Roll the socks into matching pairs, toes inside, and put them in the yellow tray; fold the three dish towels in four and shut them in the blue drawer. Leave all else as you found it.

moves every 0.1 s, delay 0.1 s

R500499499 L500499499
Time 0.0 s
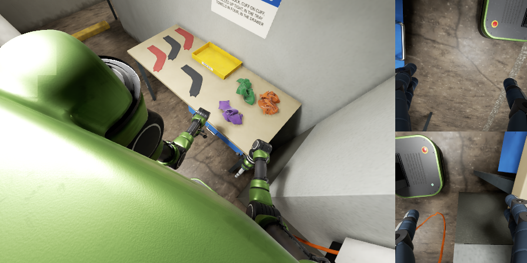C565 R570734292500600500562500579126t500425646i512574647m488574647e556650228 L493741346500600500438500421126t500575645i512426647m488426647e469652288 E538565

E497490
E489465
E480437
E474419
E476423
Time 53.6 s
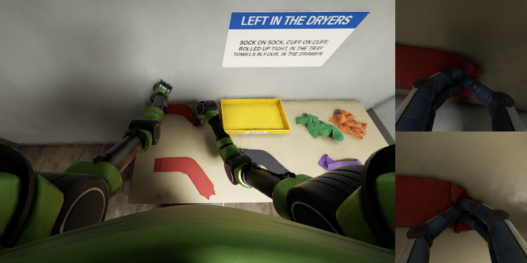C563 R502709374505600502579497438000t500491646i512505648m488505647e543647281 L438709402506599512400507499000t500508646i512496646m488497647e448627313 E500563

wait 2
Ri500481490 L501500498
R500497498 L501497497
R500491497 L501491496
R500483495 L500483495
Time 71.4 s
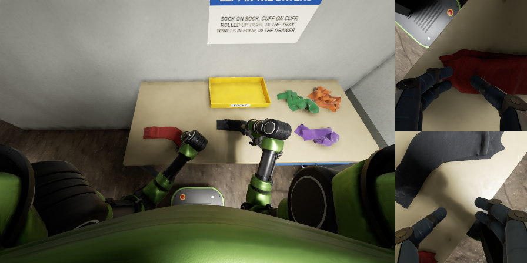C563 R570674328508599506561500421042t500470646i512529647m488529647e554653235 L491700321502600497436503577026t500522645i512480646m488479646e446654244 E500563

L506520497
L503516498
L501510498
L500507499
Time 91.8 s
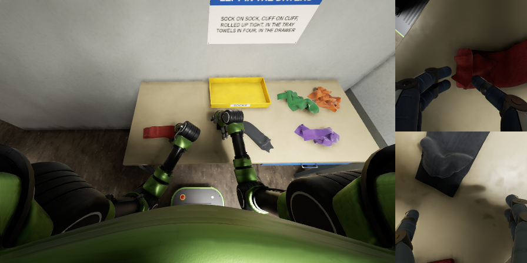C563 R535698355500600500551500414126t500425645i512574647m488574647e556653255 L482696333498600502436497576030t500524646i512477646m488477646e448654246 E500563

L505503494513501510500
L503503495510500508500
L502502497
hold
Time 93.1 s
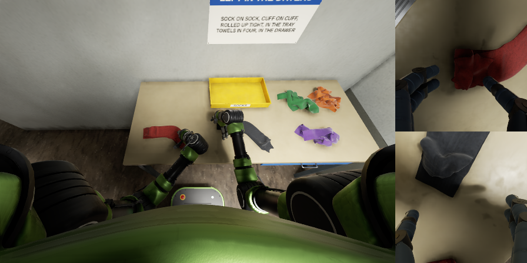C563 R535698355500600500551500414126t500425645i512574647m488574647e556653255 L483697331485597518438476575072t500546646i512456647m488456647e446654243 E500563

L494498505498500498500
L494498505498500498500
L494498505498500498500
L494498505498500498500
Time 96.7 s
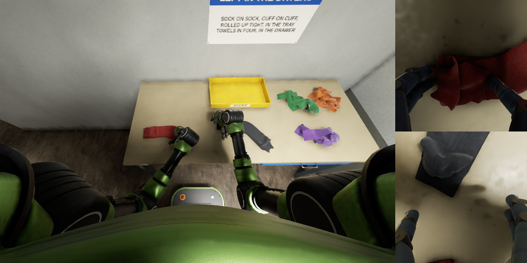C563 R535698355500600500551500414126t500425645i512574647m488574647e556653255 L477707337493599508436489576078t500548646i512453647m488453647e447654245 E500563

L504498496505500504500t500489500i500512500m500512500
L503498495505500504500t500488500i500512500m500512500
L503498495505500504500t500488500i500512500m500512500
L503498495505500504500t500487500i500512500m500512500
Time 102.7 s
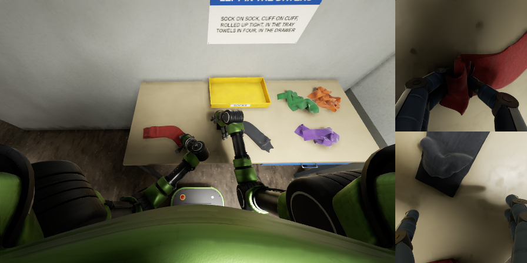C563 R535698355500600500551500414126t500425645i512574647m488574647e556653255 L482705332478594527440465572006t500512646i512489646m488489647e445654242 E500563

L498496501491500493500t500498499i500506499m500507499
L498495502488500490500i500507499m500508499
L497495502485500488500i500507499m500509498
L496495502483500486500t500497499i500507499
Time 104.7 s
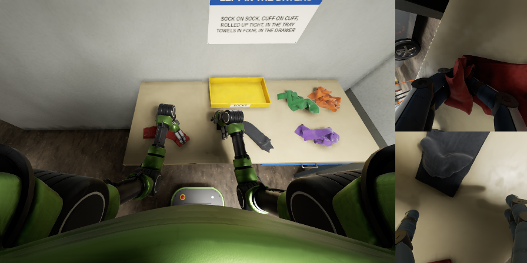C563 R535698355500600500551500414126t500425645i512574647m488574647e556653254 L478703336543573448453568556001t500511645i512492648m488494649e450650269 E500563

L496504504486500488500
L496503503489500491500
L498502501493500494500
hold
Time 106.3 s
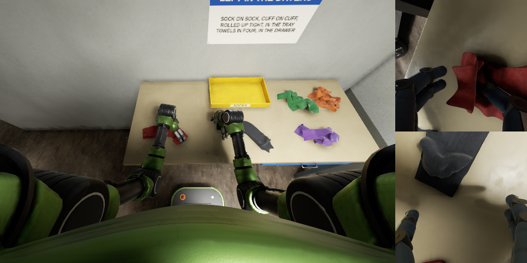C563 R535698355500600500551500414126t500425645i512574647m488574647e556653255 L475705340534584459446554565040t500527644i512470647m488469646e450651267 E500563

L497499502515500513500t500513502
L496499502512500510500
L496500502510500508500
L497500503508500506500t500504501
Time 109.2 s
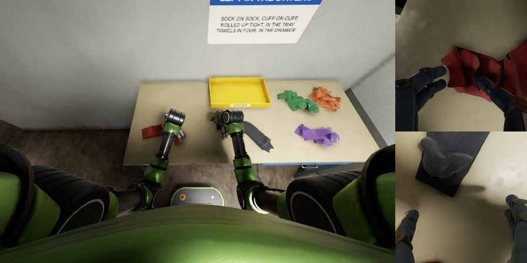C563 R535698355500600500551500414126t500425645i512574647m488574647e556653254 L472699343512598485437519575044t500531645i512470647m488470647e451653256 E500563

L506489492511500509500
L510493487513500511500
L513495484514500511500
L513497483512500510500
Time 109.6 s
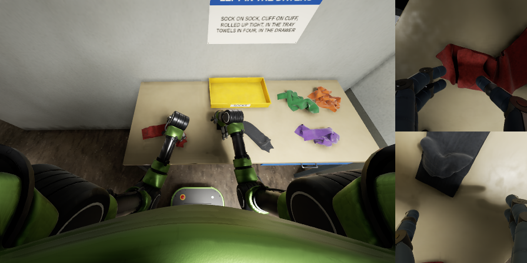C563 R535698355500600500551500414126t500425645i512574647m488574647e556653254 L474695341504600495436506577044t500531645i512470647m488470647e450654252 E500563

L512498485510500508500
L508499490
hold
hold
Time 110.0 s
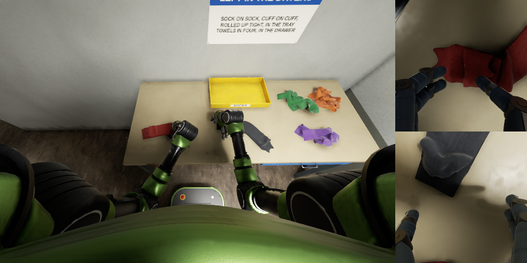C563 R535698355500600500551500414126t500425645i512574647m488574647e556653255 L477695337494600507436491577044t500531645i512470647m488470647e448654246 E500563

hold
hold
L498502498500501500500t500508500i500492500m500491500
L496504498499503499500t500509500i500491500
L493509498498504498500
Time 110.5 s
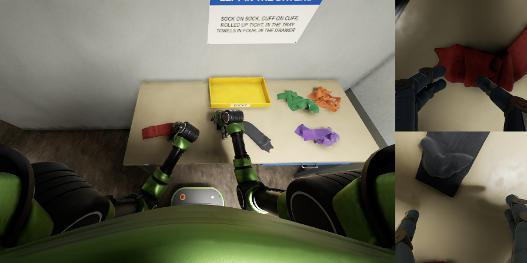C563 R535698355500600500551500414126t500425645i512574647m488574647e556653255 L477695337494600507436490577046t500532645i512469647m488469647e448654246 E500563

L492512498497505497500
L493515498497504498500
L496516498498503499500
L498517499
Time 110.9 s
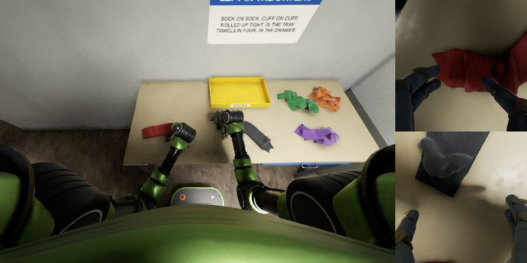C563 R535698355500600500551500414126t500425645i512574647m488574647e556653255 L475698336496600505440494580061t500540645i512461647m488462647e447654244 E500563

L500517499
L500516499
L500515499
L500512499
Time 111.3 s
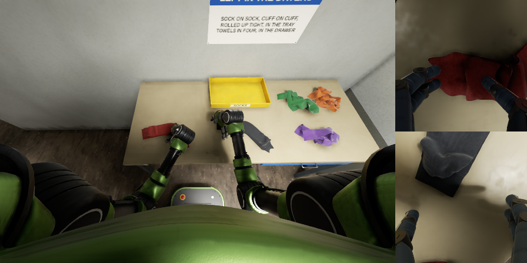C563 R535698355500600500551500414126t500425645i512574647m488574647e556653255 L475703336496600504441495580061t500540645i512461647m488462647e447654244 E500563

L500510499
hold
hold
hold
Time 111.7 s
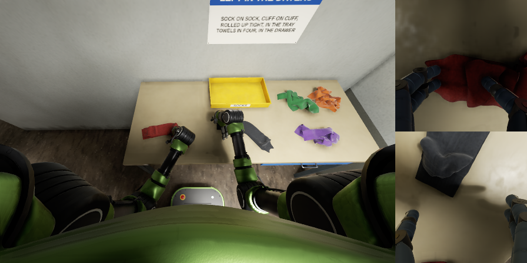C563 R535698355500600500551500414126t500425645i512574647m488574647e556653255 L475707336496600504441495580061t500540645i512461647m488462647e447654244 E500563

hold
L501500497
L503500496
L505500493
L506500491
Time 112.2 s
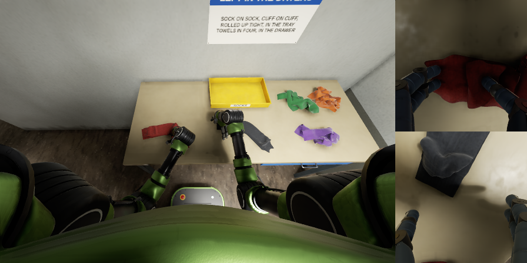C563 R535698355500600500551500414126t500425645i512574647m488574647e556653255 L475707336496600504441495580062t500540645i512461647m488462647e446654243 E500563

L507500489
L508499487
L509499487
L509499487
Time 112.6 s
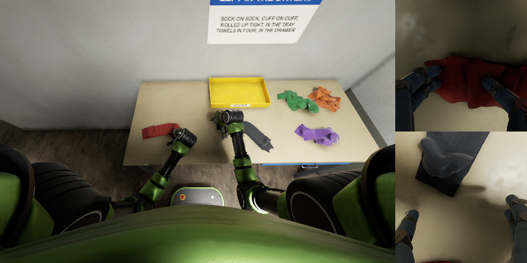C563 R535698355500600500551500414126t500425645i512574647m488574647e556653255 L477707333496600504441494580062t500540645i512461647m488462647e446654242 E500563

L509500487
L509500487
L509500487
L509500487
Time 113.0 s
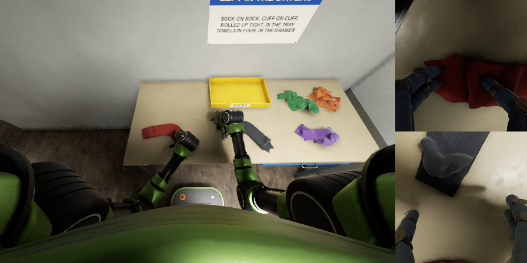C563 R535698355500600500551500414126t500425645i512574647m488574647e556653255 L481707329496600504441494580062t500540645i512461647m488462647e444654241 E500563

L508500487
L508500488
L506500490t500500501
L505500492
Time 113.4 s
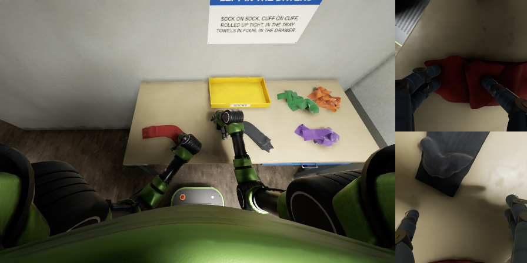C563 R535698355500600500551500414126t500425645i512574647m488574647e556653255 L483707326496600504441494580062t500540645i512461647m488462647e444654240 E500563

hold
L502499497t500499500m500499500
L501499498
hold
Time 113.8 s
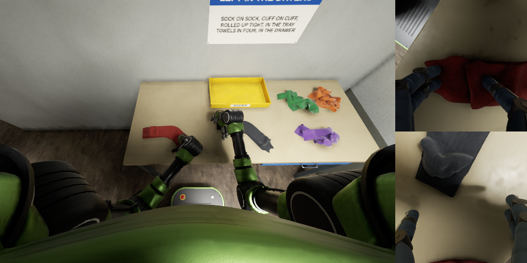C563 R535698355500600500551500414126t500425645i512574647m488574647e556653255 L484707324496600504441494580062t500541646i512461647m488461647e443654239 E500563

hold
L500500499t500499499
L500500499501500500500
L501497498504500503500
L501495497509500506500
L502493496513500510500
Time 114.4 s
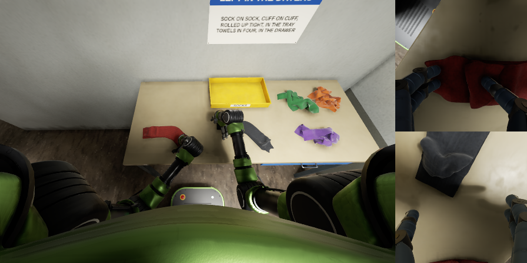C563 R535698355500600500551500414126t500425645i512574647m488574647e556653255 L484707324494600507441491580061t500539645i512461647m488461647e442654239 E500563

L502493496516500511500t500501500
L503493496516500511500
L503494496515500510500
L502496497510500507500
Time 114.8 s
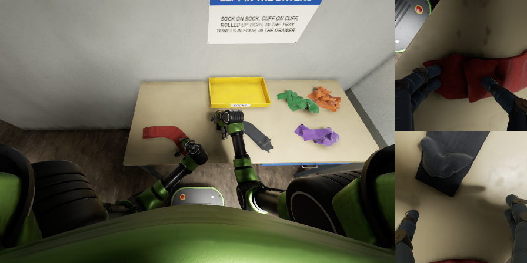C563 R535698355500600500551500414126t500425645i512574647m488574647e556653255 L485705323484596522443473578062t500540645i512461647m488461647e441654238 E500563

hold
L500499499503500502500
L500499499
hold
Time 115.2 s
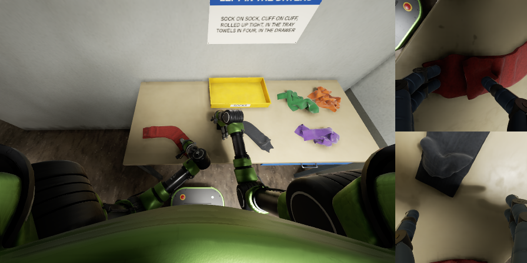C563 R535698355500600500551500414126t500425645i512574647m488574647e556653255 L485704323479594528444465575062t500540645i512461647m488461647e440653239 E500563

L500499499500500500500
Lt500496500i500504500m500504500
L500500498500500500500t500488500i500512500m500512500
L501500497501500501500i500512500m500512500
L502500496502500502500t500488500i500512500m500512500
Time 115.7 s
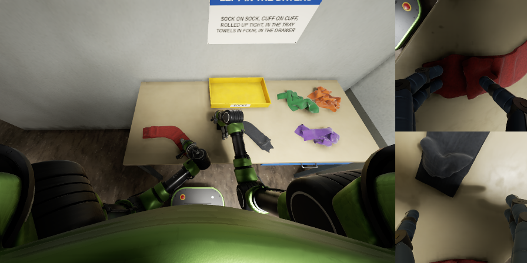C563 R535698355500600500551500414126t500425645i512574647m488574647e556653255 L485704323479594529444465575049t500534645i512467647m488467647e440653239 E500563

L503500496503500502500t500495500i500504500m500504500
L503500496503500502500t500494499i500505499m500505499
L503501495503500502500t500498500i500503500m500503500
L503501495503500502500t500496500i500505500m500505500
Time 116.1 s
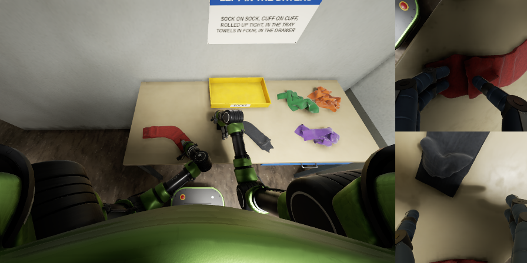C563 R535698355500600500551500414126t500425645i512574647m488574647e556653255 L486704322477592531445461574033t500525645i512475646m488475646e440653239 E500563

L503501495503500502500i500504500
L503501495503500502500t500494499i500505499m500505499
L503501495503500502500t500485495i500512496m500511496
L503501495503500502500t500497499i500503499m500503499
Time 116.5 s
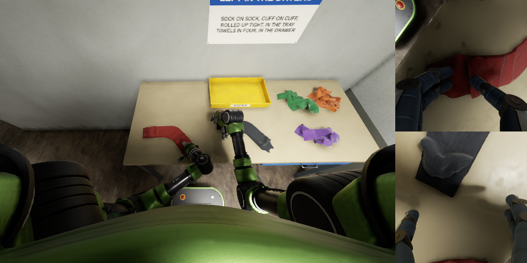C563 R535698355500600500551500414126t500425645i512574647m488574647e556653255 L487705320475591534446458573023t500520645i512480646m488480646e440653239 E500563

L503501495503500503500t500503502i500498501m500498501
L502501495503500503500t500508503
L502501496
L500502498496500497500
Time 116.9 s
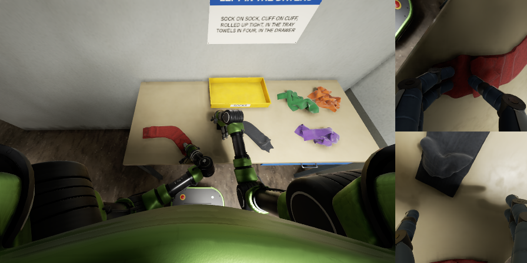C563 R535698355500600500551500414126t500425645i512574647m488574647e556653255 L488705319473589537447454571022t500520645i512481646m488481646e440654240 E500563

L499502500489500492500
L497503502483500487500
L497503503481500485500
L497503503480500485500
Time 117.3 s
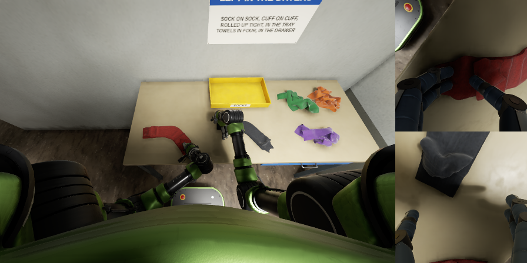C563 R535698355500600500551500414126t500425645i512574647m488574647e556653255 L487706319480594527444466576024t500521645i512480646m488480646e440654239 E500563

L497503503480500485500
L498503503480500485500
L498503503482500486500
L499502502487500490500
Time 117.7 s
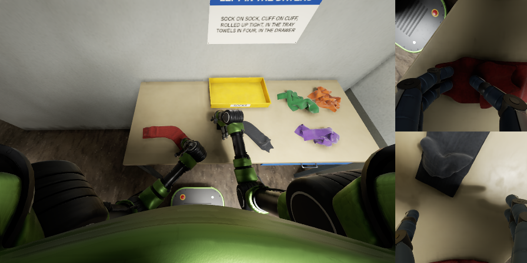C563 R535698355500600500551500414126t500425645i512574647m488574647e556653255 L487708320495600505441493580024t500521645i512480646m488480646e441654239 E500563

hold
hold
L500501499499500499500
hold
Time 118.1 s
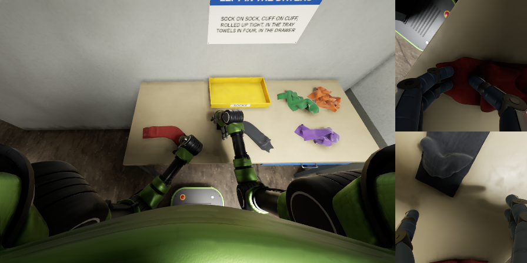C563 R535698355500600500551500414126t500425645i512574647m488574647e556653255 L487708320502600497441504580023t500521645i512480646m488480646e443654240 E500563

hold
L499501499t500497500i500504500m500503500
L498501500t500496500m500504500
L498501501i500505500m500504500
L497501502t500496500i500505500m500504500
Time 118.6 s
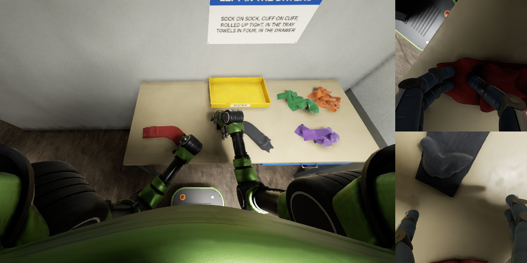C563 R535698355500600500551500414126t500425645i512574647m488574647e556653255 L487708320503600496441505580019t500519645i512483646m488482646e443654240 E500563

L497501502t500496500i500505500m500504500
L497501502i500505500m500504500
L497501502t500497501i500505500m500504500
L497500502t500497501i500505500m500504500
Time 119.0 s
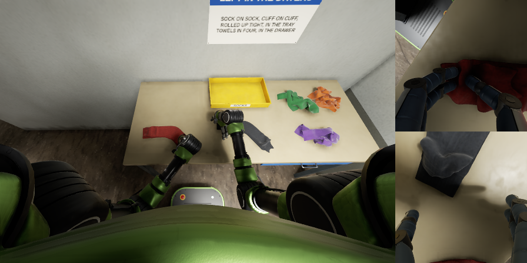C563 R535698355500600500551500414126t500425645i512574647m488574647e556653255 L486708321503600496441505580010t500514645i512488647m488486646e444654240 E500563

L497500503t500497501i500505500m500504500
L497501502t500496500i500505500m500505500
L498501502t500496500i500505500m500505500
Lt500496500i500505500m500505500
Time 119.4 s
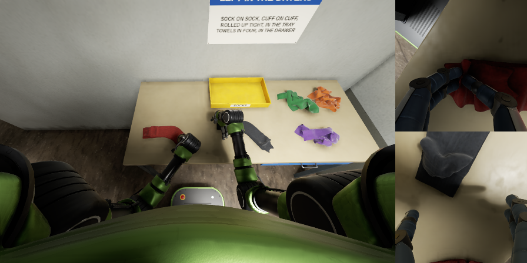C563 R535698355500600500551500414126t500425645i512574647m488574647e556653255 L485708322503600496441505580000t500509645i512493647m488491646e444654240 E500563

Lt500496501i500506500m500505500
Lt500496500m500506500
Lt500500499i500502499m500507500
Lt500493497i500508496m500506497
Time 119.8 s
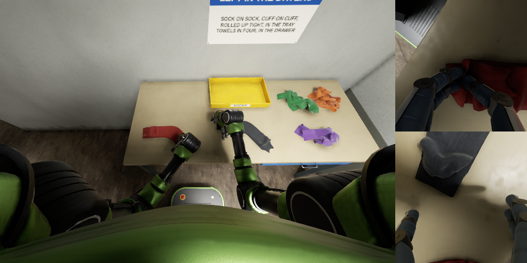C563 R535698355500600500551500414126t500425645i512574647m488574647e556653255 L485708323503600496441505580000t500507646i512495648m488493648e444654241 E500563

Lt500484492i500515493m500513493
Lt500476487i500520490m500518490
Lt500475486i500522489m500519490
Li500521489m500519490
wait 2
L499498499498500499500
